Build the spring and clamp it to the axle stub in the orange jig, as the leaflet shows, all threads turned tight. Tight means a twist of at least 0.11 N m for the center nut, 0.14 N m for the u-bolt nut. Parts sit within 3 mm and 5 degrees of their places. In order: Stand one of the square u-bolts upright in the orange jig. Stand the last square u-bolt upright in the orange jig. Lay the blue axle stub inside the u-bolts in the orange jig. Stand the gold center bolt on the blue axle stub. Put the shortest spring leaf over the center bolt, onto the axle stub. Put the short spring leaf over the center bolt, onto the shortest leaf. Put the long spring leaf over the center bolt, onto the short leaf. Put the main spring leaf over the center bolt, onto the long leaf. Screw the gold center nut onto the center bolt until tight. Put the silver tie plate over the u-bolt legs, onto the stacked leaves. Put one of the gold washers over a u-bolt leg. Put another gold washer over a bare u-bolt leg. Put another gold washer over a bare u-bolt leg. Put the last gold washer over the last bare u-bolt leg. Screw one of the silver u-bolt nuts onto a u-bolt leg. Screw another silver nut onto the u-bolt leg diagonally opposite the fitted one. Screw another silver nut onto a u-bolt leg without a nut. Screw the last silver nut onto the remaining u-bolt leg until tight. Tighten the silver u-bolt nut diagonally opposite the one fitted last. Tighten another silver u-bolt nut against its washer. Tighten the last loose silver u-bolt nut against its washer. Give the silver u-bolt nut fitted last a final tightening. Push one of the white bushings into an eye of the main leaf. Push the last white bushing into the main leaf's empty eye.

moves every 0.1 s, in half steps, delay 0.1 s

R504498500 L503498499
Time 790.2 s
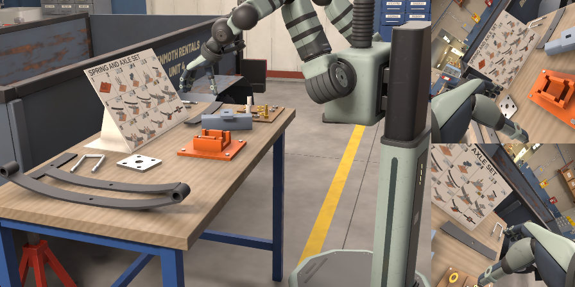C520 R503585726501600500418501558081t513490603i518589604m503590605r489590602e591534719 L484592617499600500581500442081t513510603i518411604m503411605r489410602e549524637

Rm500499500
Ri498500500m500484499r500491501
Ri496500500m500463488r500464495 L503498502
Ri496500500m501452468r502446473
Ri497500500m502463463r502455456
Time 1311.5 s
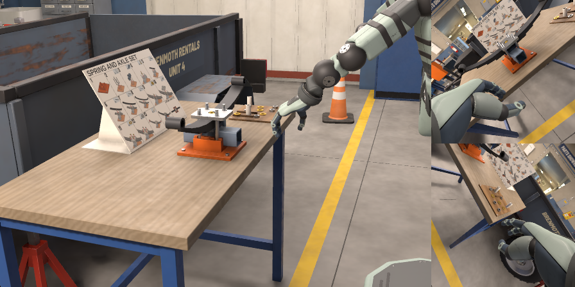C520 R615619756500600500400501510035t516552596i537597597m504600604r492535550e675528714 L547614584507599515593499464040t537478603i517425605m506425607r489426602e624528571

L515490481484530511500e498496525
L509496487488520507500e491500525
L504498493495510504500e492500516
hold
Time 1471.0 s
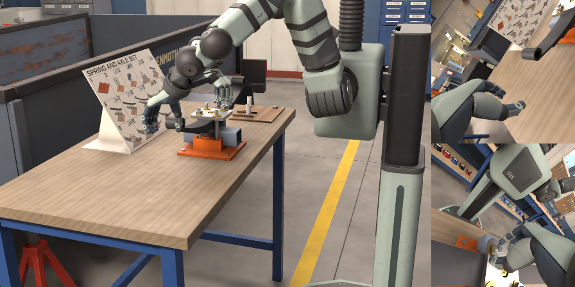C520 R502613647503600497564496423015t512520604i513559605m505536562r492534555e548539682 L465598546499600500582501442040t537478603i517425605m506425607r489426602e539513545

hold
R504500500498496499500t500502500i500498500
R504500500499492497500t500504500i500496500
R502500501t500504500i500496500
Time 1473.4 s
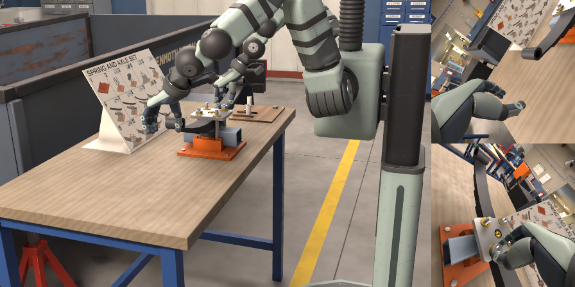C520 R502613647497600499402497483006t512526604i513552605m505537553r492535548e567535700 L465598546499600500582501442040t537478603i517425605m506425607r489426602e539513545

Rr500501499
Rt501510497i501491497r500501500
Rt500501500i500499500r500500501
R503496499500496500500t500499500i500501500r500499501
R502494501500492500500r500499500
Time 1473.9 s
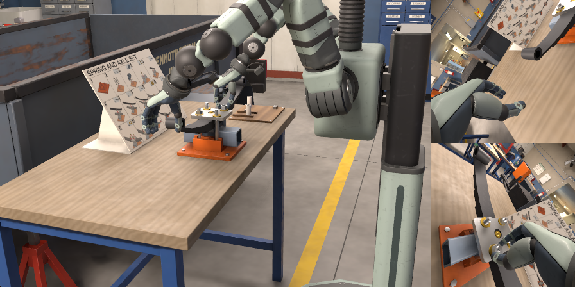C520 R502613647497600499402497483007t512526604i513553605m505537553r492536547e567535699 L465598546499600500582501442040t537478603i517425605m506425607r489426602e539513545

R502494501500472500500t500499500i500501500
R503492499500434500500e520544551
R503492502500404500500t500496500i500504500e518554554
R502494504497392501500e500544533
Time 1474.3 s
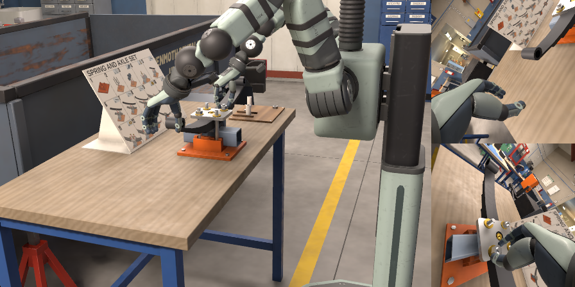C520 R502612647498600499409498459010t512524604i513555605m505537553r492535547e570539705 L465598546499600500582501442040t537478603i517425605m506425607r489426602e539513545

R501498503497390501500m500500501r500500501
R501500498499390502500m500499505r500499504
R502500497502392501500m500500505r500500506
R503500499500392500500t501499500m500500505
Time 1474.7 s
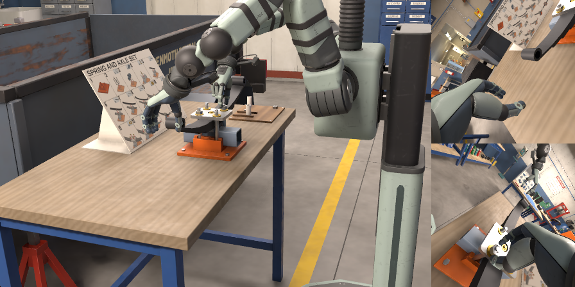C520 R502611647500600496465497407015t512520604i513558605m505537554r492534548e566545708 L465598547499600500582501442040t537478603i517425605m506425607r489426602e539513545

R503502499500392500500m500500505r500500504
R503506499500390500500
R503504499500408500500r500499502
R504502500498446499500m500500502r500500501
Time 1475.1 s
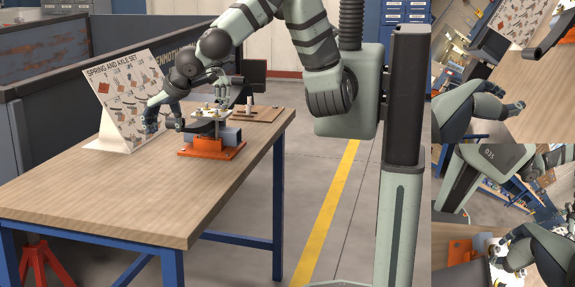C520 R501612647503600497542496409015t513520604i513559605m505537561r492534554e552541690 L465598546499600500582501442040t537478603i517425605m506425607r489426602e539513545

R506500502498478499500m500500501
R505500503
R503500502500498500500
hold
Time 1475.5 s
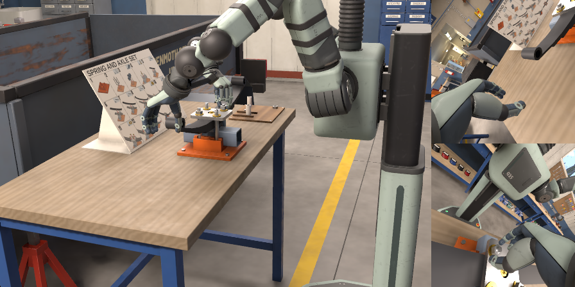C520 R502613647504600497564495423015t513520604i513559605m505536562r492534555e548540682 L465598546499600500582501442040t537478603i517425605m506425607r489426602e539513545

hold
hold
R503498502
R503498502501496503500t500502500i500497500
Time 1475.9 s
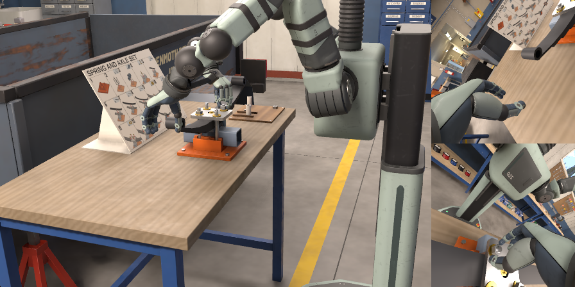C520 R502613647504600497564495423015t513520604i513559605m505536562r492534555e547540682 L464598546499600500582501442040t537478603i517425605m506425607r489426602e539513545

R503498502501486503500t500504500i500495500
R502500501501482503500
Rt500504500i500495500
Rt499503500i500495500
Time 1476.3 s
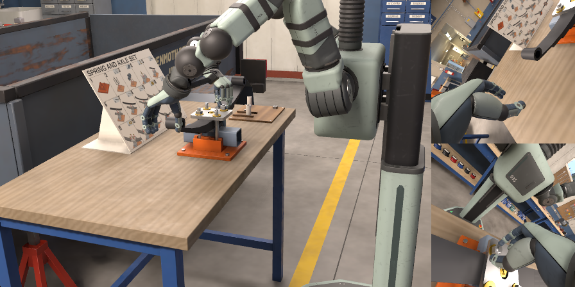C520 R502613647503600497570496429010t513523604i513555605m505536562r492534555e547539679 L465598546499600500582501442040t537478603i517425605m506425607r489426602e539513545

R503498502500502500500t500503500i500499500
R503498502500506500500t500501500i500497499
R502500501500514500500t501507498i502490497m500500499r500500499
R503500499500536500500t502514496i503483494m500500497r500500497
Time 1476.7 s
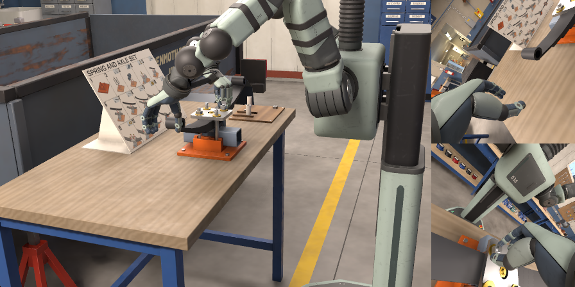C520 R502613647503600497570496429008t512524604i513554606m505536562r492534555e547539680 L465598546499600500582501442040t537478603i517425605m506425607r489426602e539513545

R504500500499574502500t502517494i503481493
R503500502499602502500m500500497e560534614
R505500503498614499500t502518494m500500497r500500498
R503500502498614499500r500500498
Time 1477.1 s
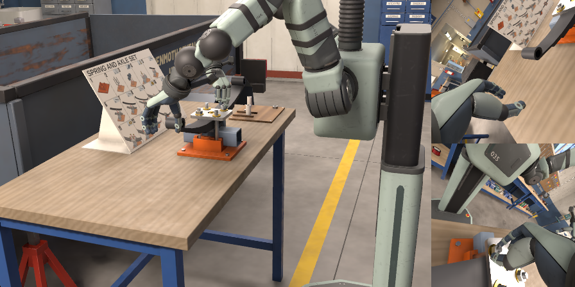C520 R502613647501600497528497404006t512525604i513551605m505537559r492534552e555542695 L464598546499600500582501442040t537478603i517425605m506425607r489426602e539513545

R503500499500614500500i503482493m500500497r500500498
R503500499500614500500
R503500499500614500500m500500497r500500498
R503500499500612500500
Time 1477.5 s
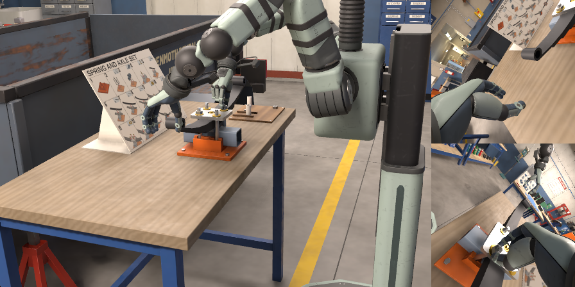C520 R502613647499600497457497410006t512526604i513552605m506537557r492534551e568546709 L465598546499600500582501442040t537478603i517425605m506425607r489426602e539513545

R503500499502608501500e484456459
R503500499501594503500t504517494m500501498r500501498
R500500500501554503500
hold
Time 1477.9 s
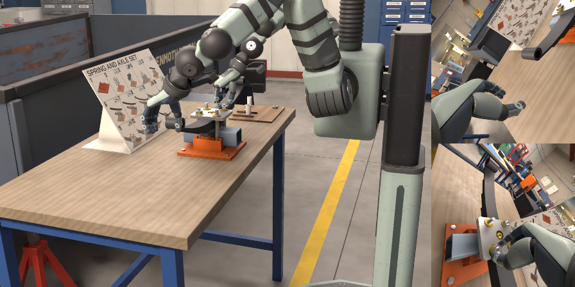C520 R502613647497600499405497468006t512526604i513552605m506537554r492534549e567538703 L465598546499600500582501442040t537478603i517425605m506425607r489426602e539513545

hold
R503500502500500500500r499501499
hold
hold
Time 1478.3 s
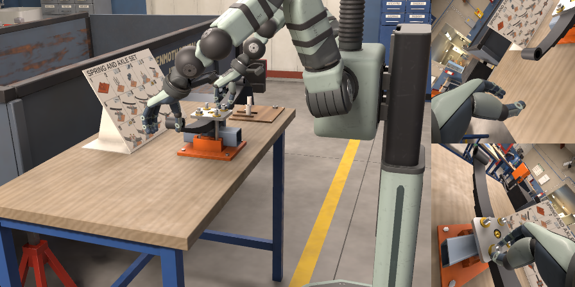C520 R501613647496600500402496483006t514526604i513552605m506538553r492535547e566536700 L465598546499600500582501442040t537478603i517425605m506425607r489426602e539513545

hold
hold
R503500499
R504500498
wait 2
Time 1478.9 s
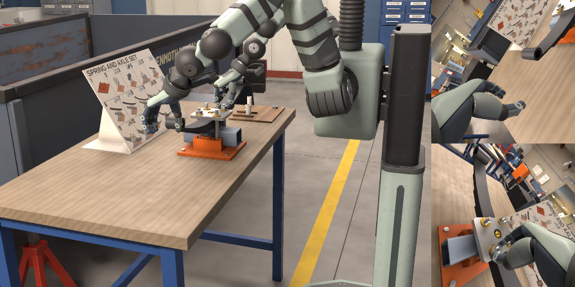C520 R502613647496600500402496483006t513526604i513552605m506538553r491536546e566536700 L465598546499600500582501442040t537478603i517425605m506425607r489426602e539513545

hold
Rt501511497i502488496
R502498501500498500500t500503499i500497499
R502496501500494500500t500499500i500501500
R502494501500484500500
R503492499500452500500t500499500i500501500
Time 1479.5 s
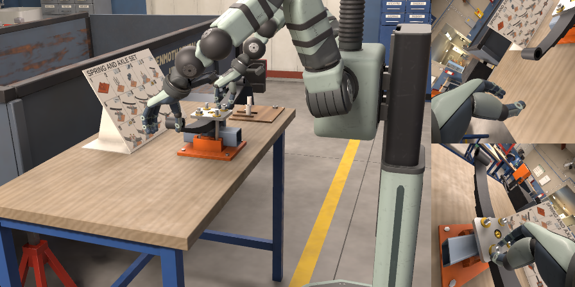C520 R502613647496600500402496481008t513524604i513553605m506538553r491536546e567537701 L465598546499600500582501442040t537478603i517425605m506425607r489426602e539513545

R502492501500418500500
R502494504500398500500t500497500i500503500
R501496503500392500500t500495500i500506500m500499504r500499503
R500498500500392500500t500494500i500506499m500499503r500499504
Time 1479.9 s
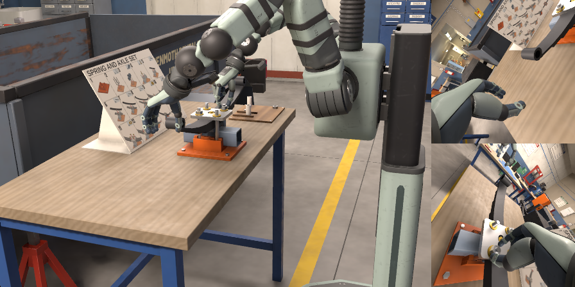C520 R502612647497600499418497443010t513523604i513555606m506538553r491536546e571544709 L465598546499600500582501442040t537478603i517425605m506425607r489426602e539513545

R501500498500390500500t500498500i500503500m500500505r501499504e449508472
R503502499500390500500m500500505r501499505
R503500499500392500500i500499500m500500505r500499505
R503502499500392500500i500499500m500500504
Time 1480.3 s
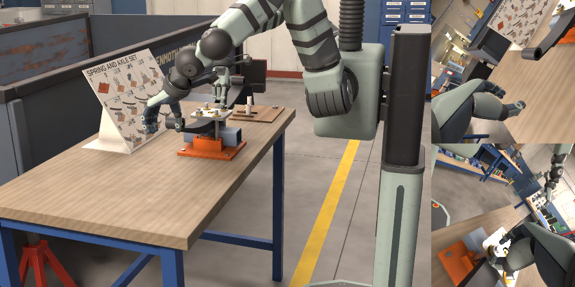C520 R501612647500600497494497400017t513519604i513560605m506537558r492534551e561545704 L465598546499600500582501442040t537478603i517425605m506425607r489426602e539513545

R504504498500396500500
R504504498500426500500r500500501
R504502500500464500500m500500501
R505500503500488500500
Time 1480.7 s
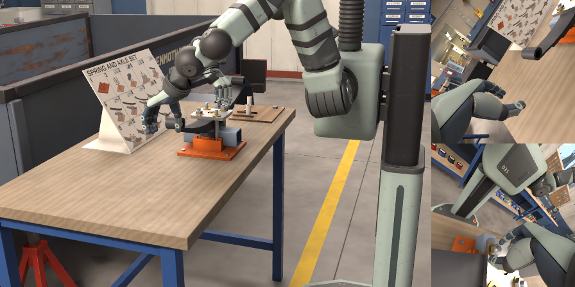C520 R501613647503600497559496419016t513519604i513559605m506537562r491534555e549540684 L464598546499600500582501442040t537478603i517425605m506425607r489426602e539513545

R505500503500496500500
hold
hold
hold
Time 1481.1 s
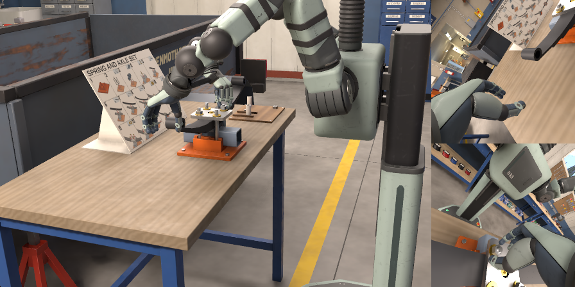C520 R502613647503600497564496423016t513519604i513559605m506537562r491534555e548540682 L465598546499600500582501442040t537478603i517425605m506425607r489426602e539513545

hold
R502498501500494500500t500502500i500497500
R502498501500488500500t500504500i500495500
R502498501500490500500i500495500
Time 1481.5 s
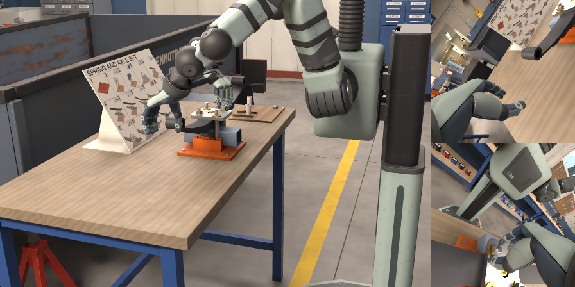C520 R501613647503600497565496424016t513520604i513559605m506537562r491534555e547540682 L465598546499600500582501442040t537478603i517425605m506425607r489426602e539513545

Rt499504500i500495500
Rt499504500i500495500
R503500502500504500500i500495500
R503500502500512500500t500501500i500499499
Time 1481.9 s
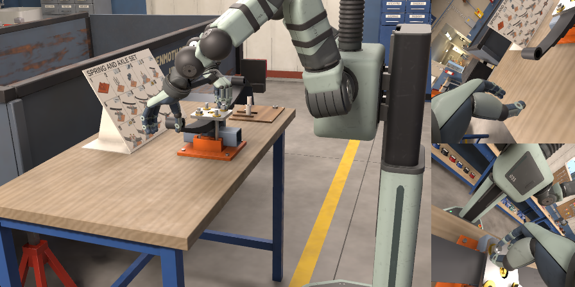C520 R501613647503600497568496427009t513524604i513554606m506537562r491534555e547540680 L464598546499600500582501442040t537478603i517425605m506425607r489426602e539513545

R502500501500524500500t501505498i501492497
R503502499499556502500t502512496i503486495m500500497r500500498
R504502500499592502500t502518494i503481493
R505500503500610500500r500500497e566536612
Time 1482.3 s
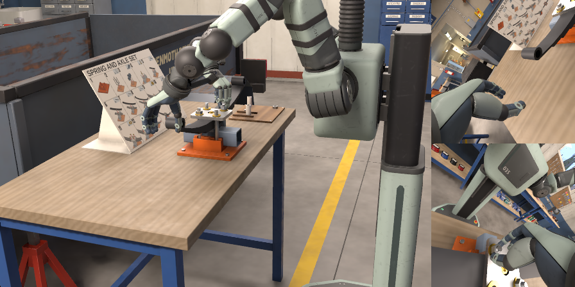C520 R501613647503600497557496418007t512525604i513552605m506537562r491534555e550541688 L464598546499600500582501442040t537478603i517425605m506425607r489426602e539513545

R505500503500612500500m500500497
R503500502500612500500r500500498
R503500499500612500500t504517494m500500497r500500498
R503500499500612500500
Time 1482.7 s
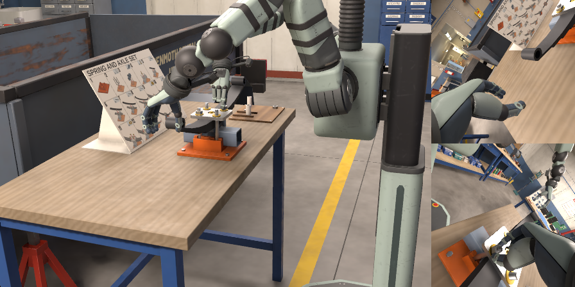C520 R502613647499600497473497404006t511526604i513552605m506537558r491534552e564547707 L465598546499600500582501442040t537478603i517425605m506425607r489426602e539513545

R503500499500612500500m500500497r500500498e516482498
R503500499500608500500
R501500498499602502500m500500498r500501498
R501498498501570503500m500500498r500501498
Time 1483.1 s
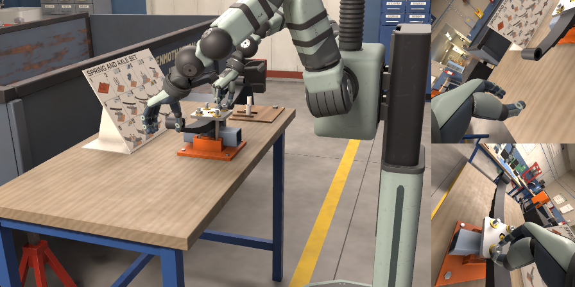C520 R502613647498600499411497454006t513526604i513552605m506537555r491534550e569543708 L465598546499600500582501442040t537478603i517425605m506425607r489426602e539513545

hold
R502500501500506500500
R502500501m500501499r500501499
hold
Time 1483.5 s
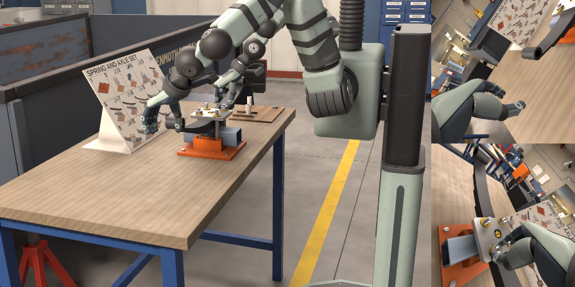C520 R501613647496600500402496483006t512525604i513551605m506537553r491535548e566537701 L464598546499600500582501442040t537478603i517425605m506425607r489426602e539513545

hold
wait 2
R502498497
hold
hold
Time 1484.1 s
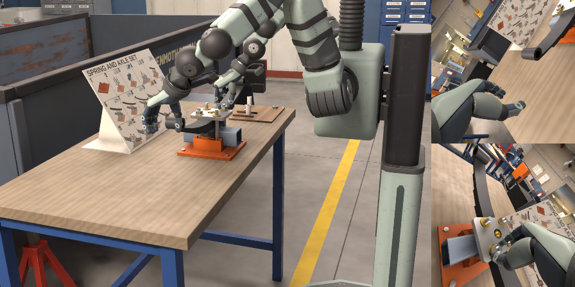C520 R501613647496600500402496483007t512525604i513551605m506538552r491536547e566537701 L465598546499600500582501442040t537478603i517425605m506425607r489426602e539513545

R503498499500498500500t503515496i503486495
Rt501506498i501494498
R501496498500494500500t500499500i500501500
R501494498500484500500
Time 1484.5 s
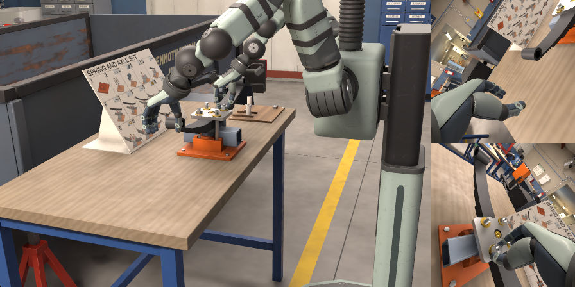C520 R501613647496600500402496482007t513525604i514552605m506538552r491536547e566537701 L465598546499600500582501442040t537478603i517425605m506425607r489426602e539513545

R503492499500452500500i500501500
R503490502500418500500t500500499i500501500
R502494504500398500500t500498500i500502500e512550544
R501498503500392500500t500495500i500505500m500499502r500499502
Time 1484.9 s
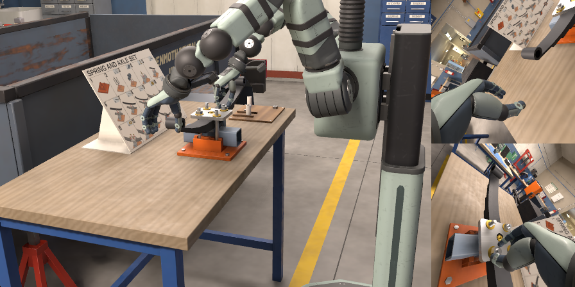C520 R502612647497600499413497451010t512524604i513554605m506538552r491536547e570542707 L465598546499600500582501442040t537478603i517425605m506425607r489426602e539513545

R499500502500392500500t500496501m500499505r500499504
R500498500500390500500m500498506r500498505
R504500498500390500500m499499506r500499505
R504500498500392500500m499500505r500499504
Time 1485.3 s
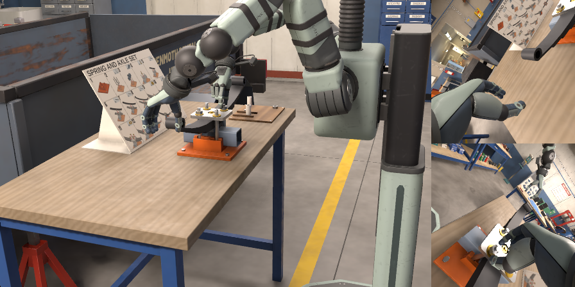C520 R501612647499600497464497407015t512520604i513558605m506537555r491535550e564546707 L465598546499600500582501442040t537478603i517425605m506425607r489426602e539513545

R503504499500392500500r500500503
R503504499500396500500m500500502
R504504500500426500500
R504502500500464500500m500500501
